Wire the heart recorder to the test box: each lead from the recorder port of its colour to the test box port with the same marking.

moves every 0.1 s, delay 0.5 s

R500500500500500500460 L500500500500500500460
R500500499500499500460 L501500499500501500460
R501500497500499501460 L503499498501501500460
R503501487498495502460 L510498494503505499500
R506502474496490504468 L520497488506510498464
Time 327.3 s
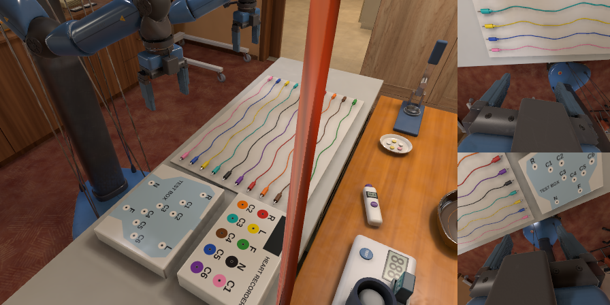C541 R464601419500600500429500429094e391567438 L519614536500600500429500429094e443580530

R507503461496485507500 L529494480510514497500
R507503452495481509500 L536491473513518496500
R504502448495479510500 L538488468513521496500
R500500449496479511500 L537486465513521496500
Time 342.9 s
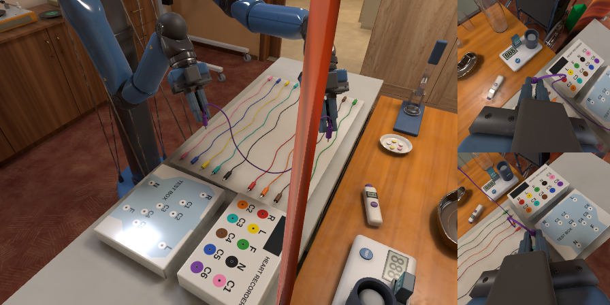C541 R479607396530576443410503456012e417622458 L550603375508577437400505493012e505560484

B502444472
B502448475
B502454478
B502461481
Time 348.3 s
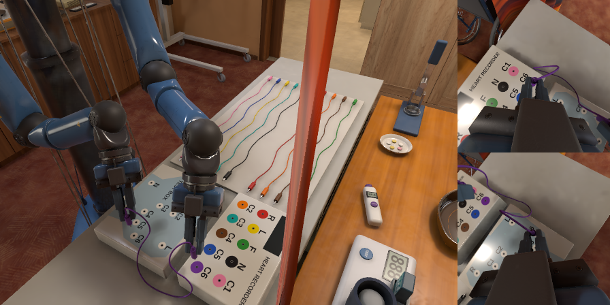C541 R445644356514582444403500476012e368622418 L485641334491582443401500516012e455596439

R500507501 L500509501
R500507500 L500510500
R500505500502499501500
hold
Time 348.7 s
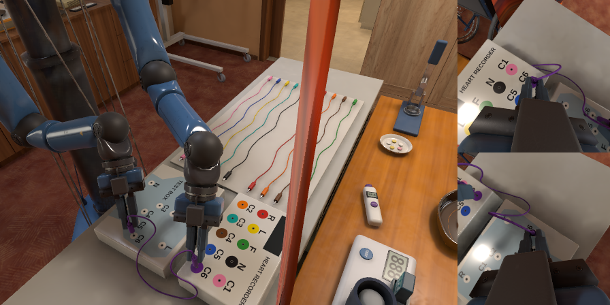C541 R445649356514582444403500476012e366623418 L485646334491582443401500516012e455596439

L499503500
hold
R500503500 L499504500
R500507500 L499507500
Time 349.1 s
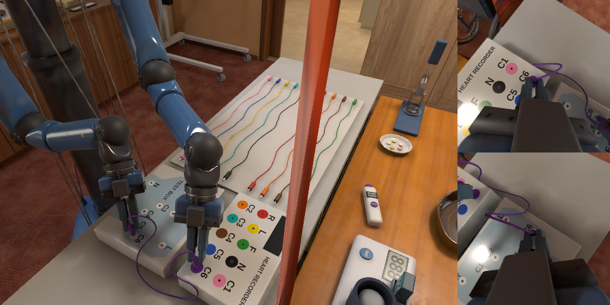C541 R445651356514581444403500476012e365623419 L486648334491582443401500516012e455596439

R500511500 L499512500
R500515500 L499516500
R500519500 L499519500
R500521500 L499521499
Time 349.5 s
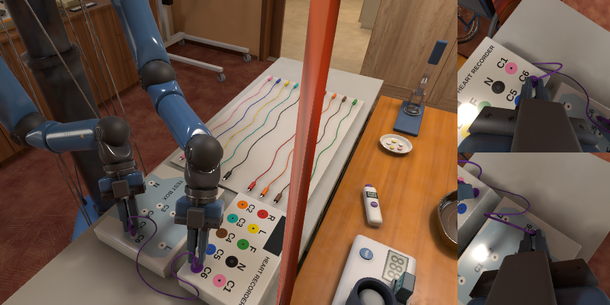C541 R445651356515582444403500475012e365623419 L486648334491582443401500516012e455596439

R500522500 L499523499
hold
L499518500
R500512500 L499514500
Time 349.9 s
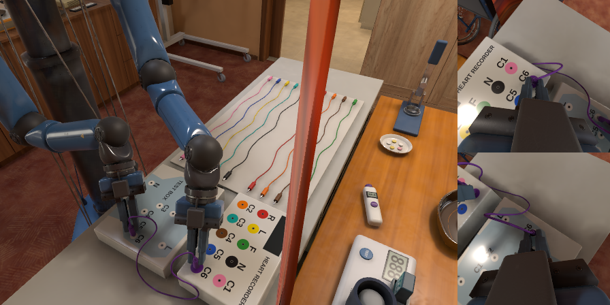C541 R445651356516580442403501475012e365623419 L486649334492580441401501515012e456595439

R500507500 L499509500
R500503500 L499505500
R500499500 L499501500
R500497500 L499499500
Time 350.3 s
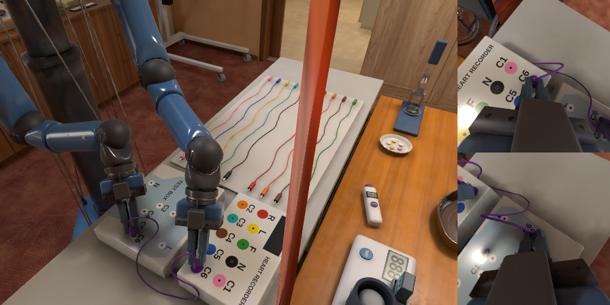C541 R445653356515580442403500475012e365623419 L486650334492580440401501516012e456595439

R500495500 L499498500
L499497500
hold
hold
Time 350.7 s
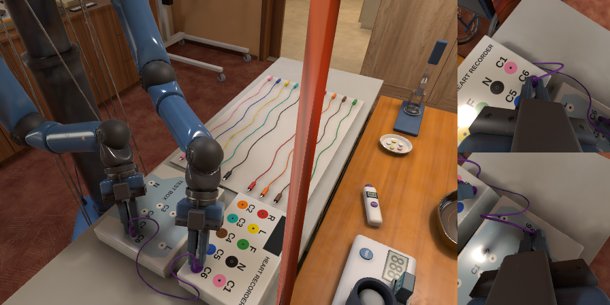C541 R445653356514582444403500475012e365623419 L486650334491581442401500516012e455596439

hold
R499499501500500500500 L499499501
hold
hold
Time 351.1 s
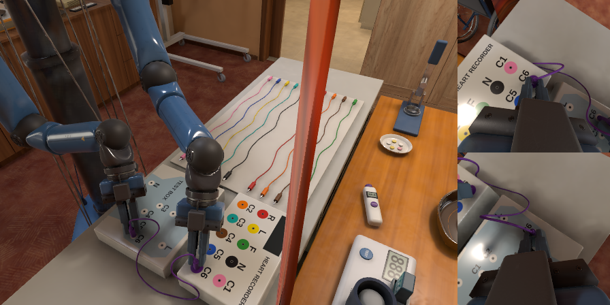C541 R445652356514583446403500475012e366623418 L486650334491582443401500516012e455596439

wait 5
R499499500500500500510 L499499500500500500510
hold
hold
hold
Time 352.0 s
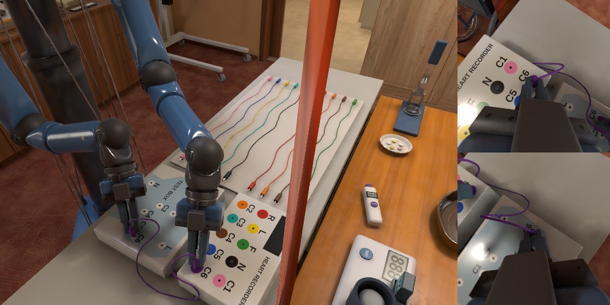C541 R445652356514583446403500475012e366623418 L486650334491582443401500516012e455596439

R500500501 L500500501
R500499501 L500499501
R500496501499500500500 L500497501
R499490504 L500490503
R498482508 L501482507
R497474510 L502475512500501499500
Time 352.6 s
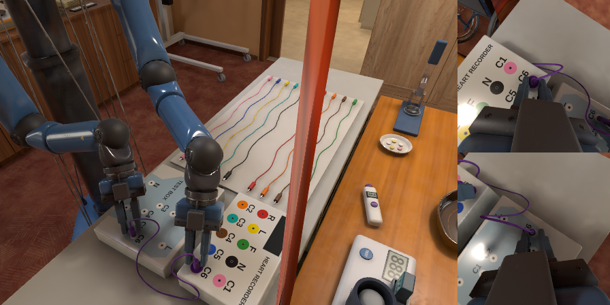C541 R445652356514583446403500475022e366623418 L485649334491582443401500516022e455596439

R496468509499498501521 L504468515500502497521
R495467502497494504500 L510466516500503493500
R494467491496489508500 L516466517500505488500
R492468481494485511500 L520467518500506483500
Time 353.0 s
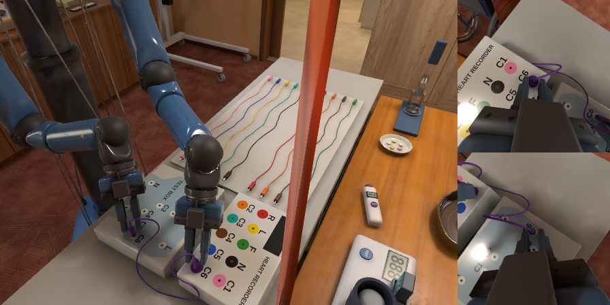C541 R445649357514582445403500475022e366623419 L485646335491582443401500516022e455597440

R491469474493482512500 L523468519501507480500
R489470472493481513500 L524467522501507479500
R488469473492481514500 L523466525502506479500
R486469475491482515500 L521466527503505479500
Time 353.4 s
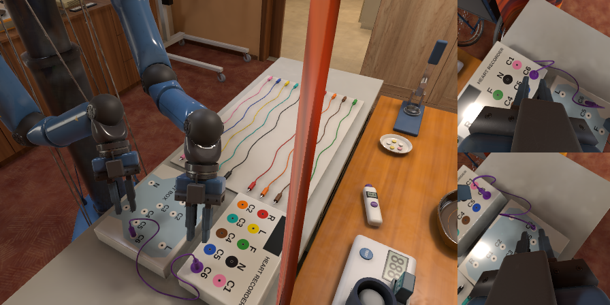C541 R443635359515581443405495468023e368622418 L489632341496582443402508519022e455601444

R484470475491483515500 L520466528503504480500
R485473478492484514500 L517470528503502483500
R487478482494487512500 L513474524503501486500
R491485487496491509500 L509482517502501490500
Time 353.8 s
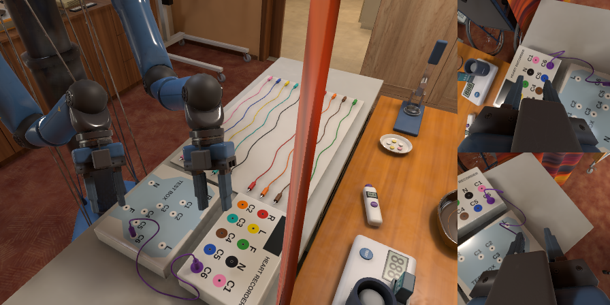C541 R439621348516578440420474446043e372621413 L499618351515581443411536529043e455604448

R495492494497496505500 L505491509502501495500
R499497498 L502497503501500498500
hold
R500500500500499500500
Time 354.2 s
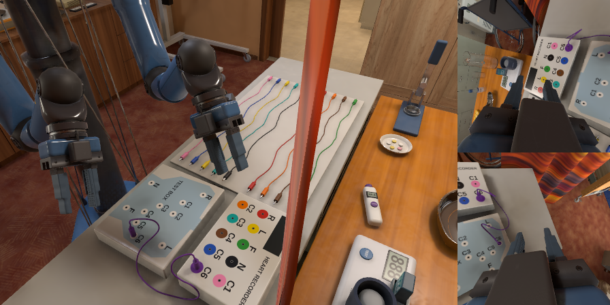C541 R432609338515574434444452433043e374619408 L507603363534577445426558535043e454606450

hold
hold
B499502500
B496506501
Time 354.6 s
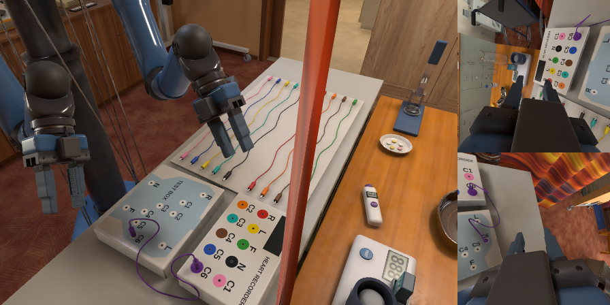C541 R430606335515573433451446431043e374619407 L509600366539575447431562537043e454606451

R500499501 B492513501
B489520501
B486526502
B482531503
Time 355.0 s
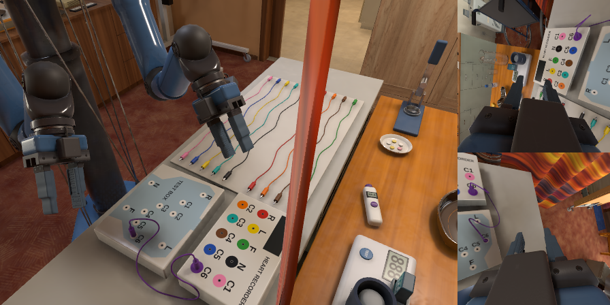C541 R430606335515573433452446431043e374619407 L509600366539575447431562537043e454606451

B479536503
B477539503
B476542503
B475544504
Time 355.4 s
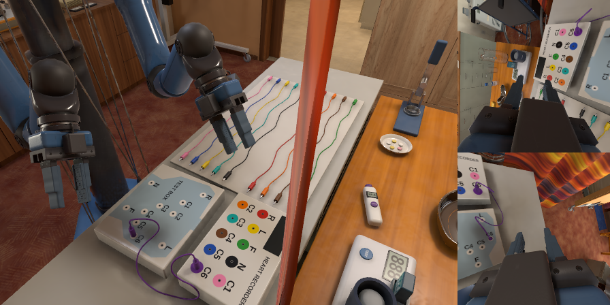C541 R433606342515573433452446431043e377619416 L511600373539575447431562537043e457606460

B474545504
B474546504
B474546504
B474544504
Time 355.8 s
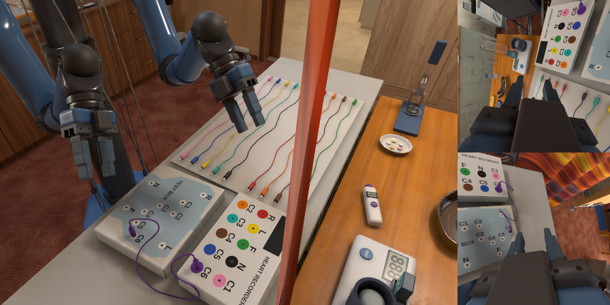C541 R441606364516573433453446430043e384619435 L519600396540575447431562536043e463606480

B476541503
B478538503
B480534503
B483530503
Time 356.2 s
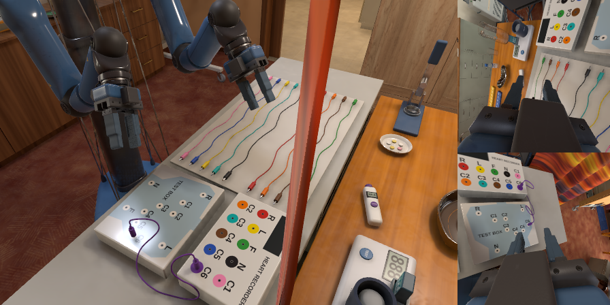C541 R449606384517573433454446430043e392619457 L527600417540575448430562535043e471606503

B486524502
B490518501
B493512501
B497506501
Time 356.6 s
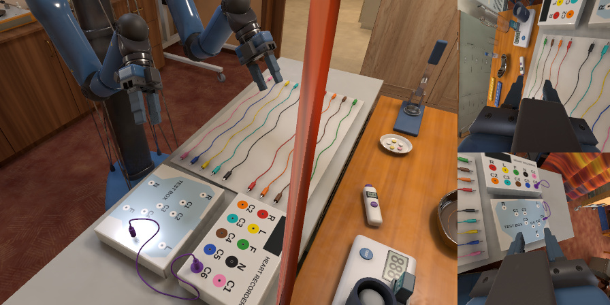C541 R457605407518572433455446429043e398619477 L534600441541575448430562534043e477606523

hold
hold
R500502499500500501500 L501502500
R502503500500499502500 L504505505502499499500
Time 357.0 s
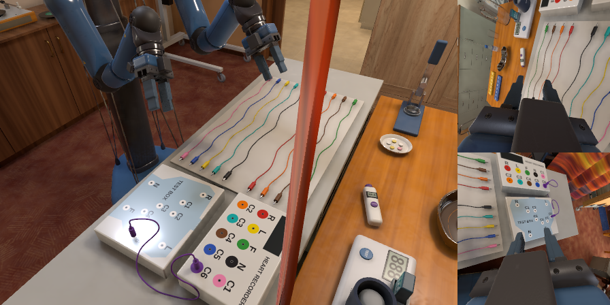C541 R460605417518572433455446429043e401619486 L538600451541575448430562534043e480606533

R505508501500497507500 L510513516505497498500
R508515501500494512500 L517521525509495498500
R510521501500492516500 L522530533512494497500
R511525500500491518500 L524535540515494496500
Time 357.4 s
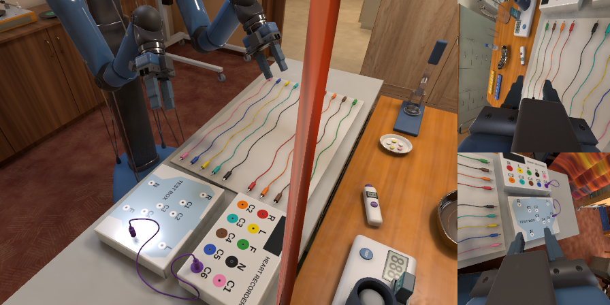C541 R461606416517573434455446429043e402619486 L538600451541575448430562534043e480606534

R511526500500490519500 L524536544516493497500
R511526502501490520500 L522535547517493497500
R510525503501490521500 L519533549517493497500
R509525504501489521500 L517532551517493498500
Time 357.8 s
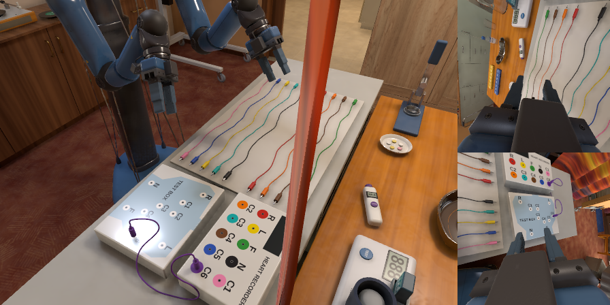C541 R463611417512575435467441426043e404618487 L543607459546578458429561536043e479609538

R508525505501488521500 L514530553518494498500
R507525506501488521500 L512529553519494498500
R506524506501488521500 L509527554519494499500
R505523506502487522500 L506525556519495500500
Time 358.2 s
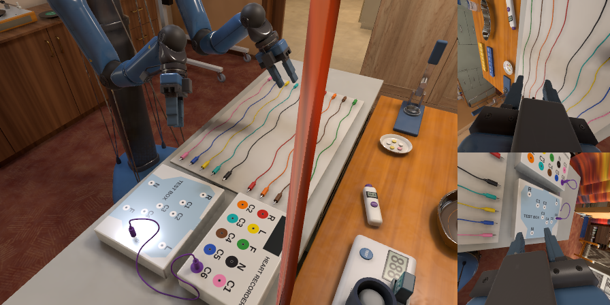C541 R468623417498577436497436423043e408616487 L554623479553583484428554544043e478613544

R504523508502487522500 L503523556519495501500
R503522509502487522500 L501521556519495501500
R503521508502487522500 L499519555519496501500
R503520508502487522500 L496517554520496502500
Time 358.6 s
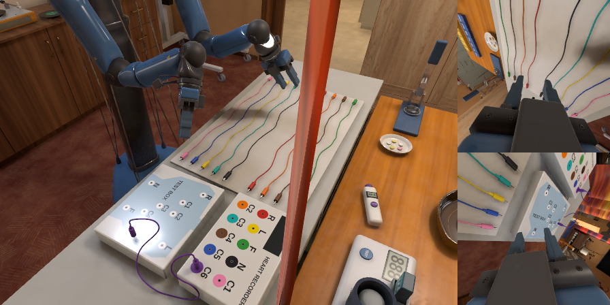C541 R472634419485575436532442425043e412615488 L560637502556582512425543550043e476616552

R501519509502487522500 L494515553520495503500
R500517509502488522500 L492512550518496503500
R500514508502489519500 L491509543516497503500
R500511507502491515500 L492507534513497502500
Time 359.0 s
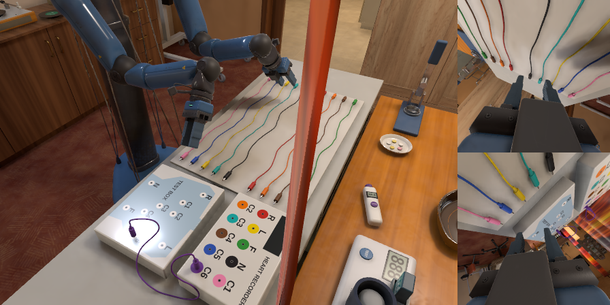C541 R474645423471569433566464434043e416613489 L561648530552574542421525556043e473620559

R500507504502495509500 L495504521508498501500
R500503501501498504500 L498501509504499501500
L499500503
hold
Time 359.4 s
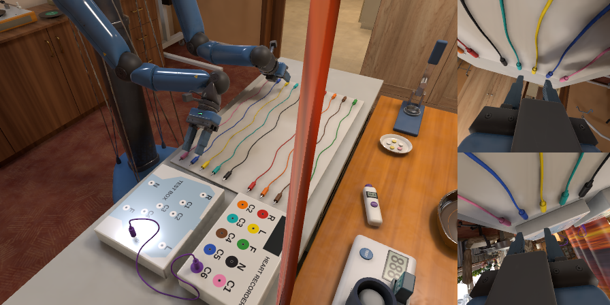C541 R474653427463560429585491448043e420611491 L558654552546562563417505555043e469622565

R499500501500500500500
hold
R500499500
hold
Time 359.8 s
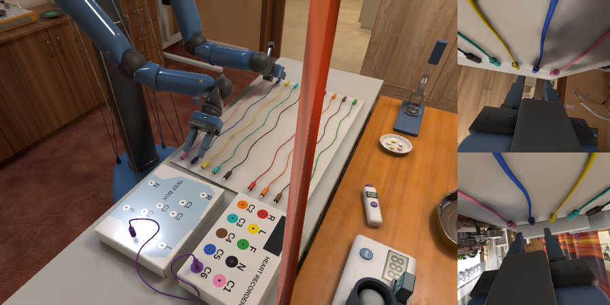C541 R474655428461557428588500452043e421610491 L557655558544557569416500554043e468622566

hold
hold
hold
hold
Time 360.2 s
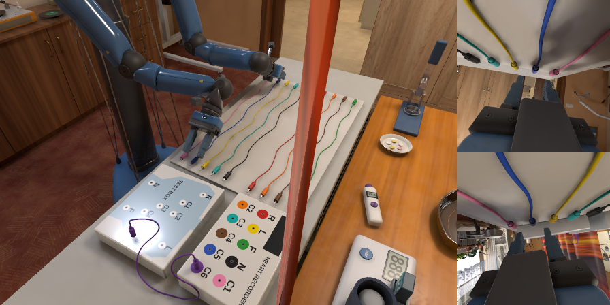C541 R474655428461557428588500452043e421610491 L557655558544557569416500554043e468623566

R500500501 L500500501
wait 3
R500502501500500500488 L501502501500500500488
R501505501 L502506501
R501509501 L501510501
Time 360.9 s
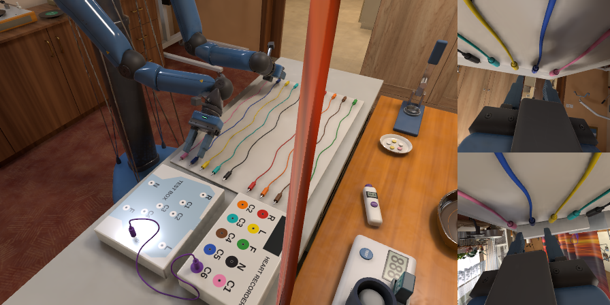C541 R474655428461557428588500452043e421610492 L557655558544557569416500554043e468623566

R501512501 L501513501
R500511501 L501511501
R500507500 L500507500
R500503500
hold
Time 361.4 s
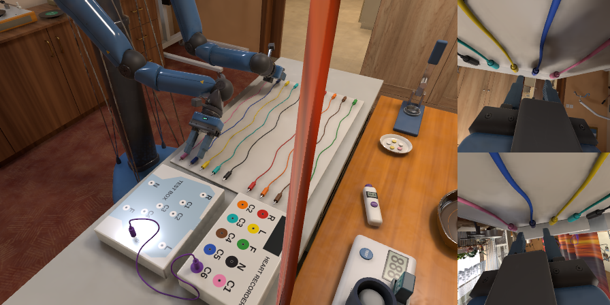C541 R474657428461557428588500452031e422610491 L557657559544557569416500554031e468622566

hold
R500500500500499500469 L500501501500501500469
hold
R500500500500500500500
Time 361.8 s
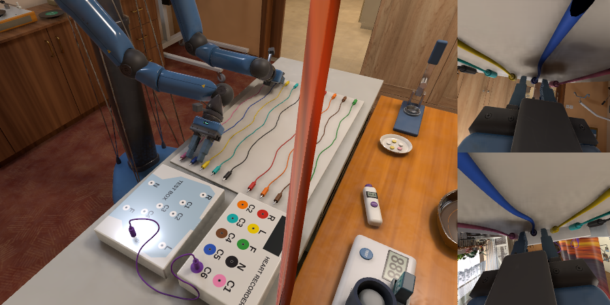C541 R474661428461557428588500452031e422609491 L558661559544557569416500554031e468622566

L500501500
hold
hold
hold
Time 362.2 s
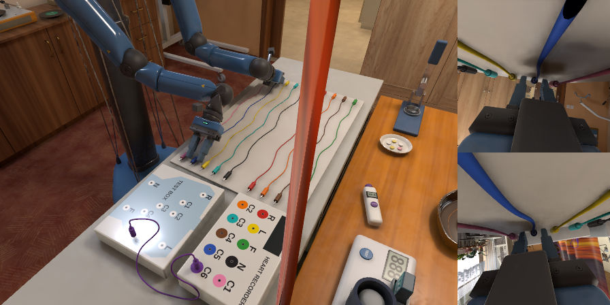C541 R474661428462557428588500453030e422609491 L558661559545557569416500554031e468623566

hold
hold
hold
hold
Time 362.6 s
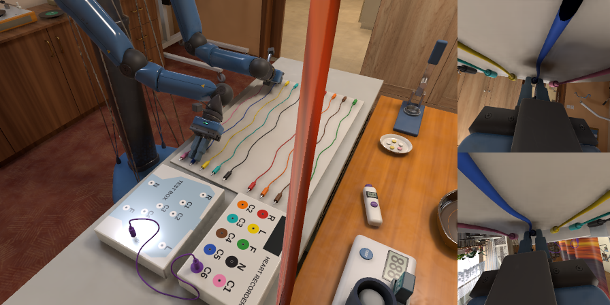C541 R474661428461557428588500453012e422609491 L558661559545557569416500554012e468623566

hold
hold
R501501500
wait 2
R501499500 L500499499
R502495501 L499495498
R504484505 L497484494
R505474508500501499500 L495475490
R503471508499503496500 L498474481497500500500
R501473505498506492500 L503479471494501499500
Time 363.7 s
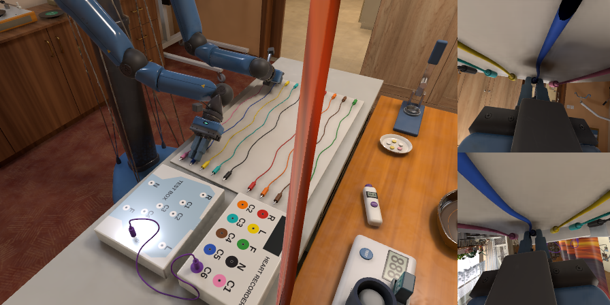C541 R475661428461557428588500453012e422609491 L558661559545557569416500554012e468623566

R499480498498510486500 L510490458490503498500
R496487492497513482500 L515501448487505498500
R493491490497515479500 L516505442484505499500
R493492490497516478500 L514505439483504500500
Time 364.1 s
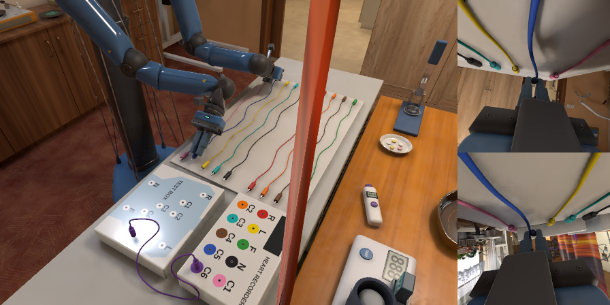C541 R477651431462558428587497451012e422610493 L556652554545559568416501555012e468622565

R492491491497517478500 L511503438482503500500
R491490491497517479500 L508501438482503500500
R491489491497516479500 L505499436482503501500
R491489492497516479500 L502497435481502502500
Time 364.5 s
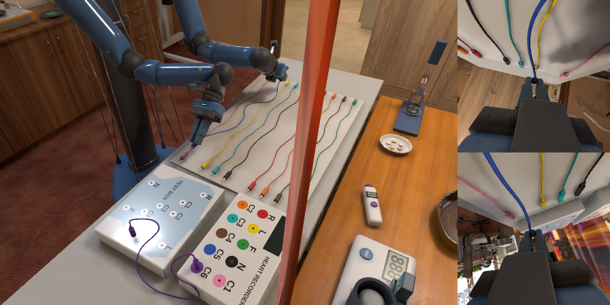C541 R475645429465565433573474437012e419611491 L562651532550569553419513558012e475618556

R491488492497517479500 L498495435481501503500
R490487492497518479500 L495492435482501504500
R490487493498517479500 L491489436482501505500
R490486493498517479500 L488487437482500506500
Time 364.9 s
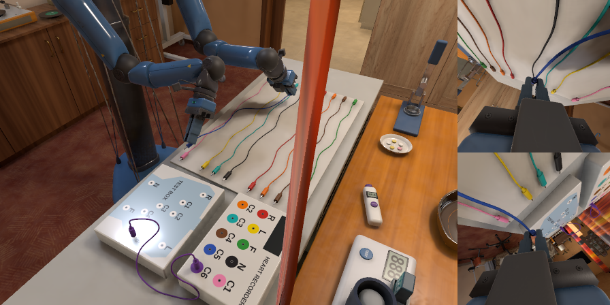C541 R472641425471572437546453425012e415613489 L565652508551579534422526556012e482611545

R489485494498517479500 L485485438482499506500
R489485494498516480500 L483483439482498507500
R489485495498516480500 L480480441483498508500
R488485495499516480500 L478478443483498509500
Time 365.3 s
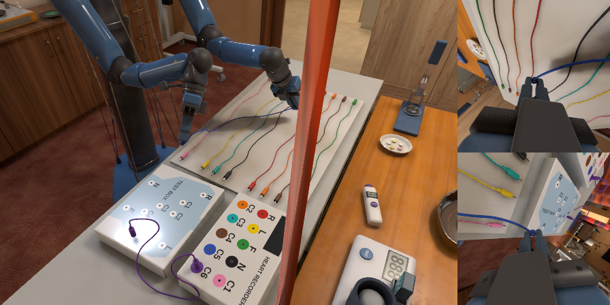C541 R468636422479578440508441420012e410615488 L564649479547587511421536549012e487603533

R488484496499516481500 L475476445484498509500
R488483497499516481500 L473474446485498510500
R487483498500516481500 L472472448485497511500
R487482498500515481500 L470470450485496512500
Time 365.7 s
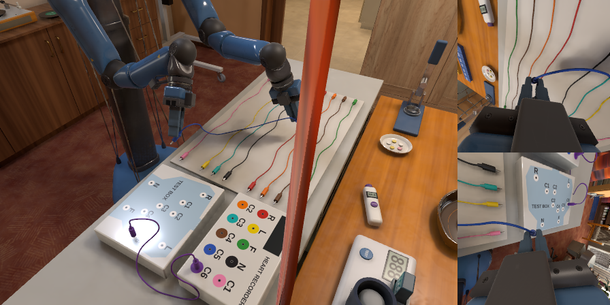C541 R463629419490581442469442425012e405617487 L557642452538592488416540537012e489592523

R487482498500515481500 L468468454486496512500
R486482500500515481500 L466466455487497512500
R486482500500514481500 L466465458488497513500
R486482501500513482500 L465464461488496514500
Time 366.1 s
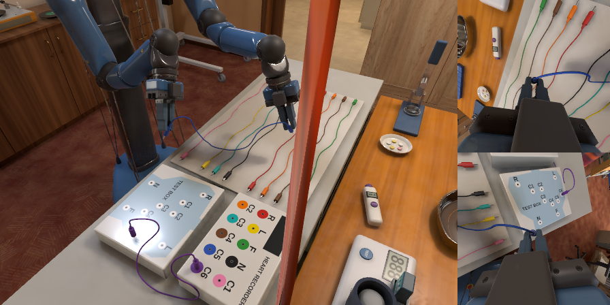C541 R457621417502582442432459439012e401619487 L544630425524591466408533523012e489581513

R487484501501512484500 L468467467490496513500
R490486502501510487500 L473472473492498511500
R494491501500506492500 L484482484495499507500
R497496501500503496500 L493492493498499503500
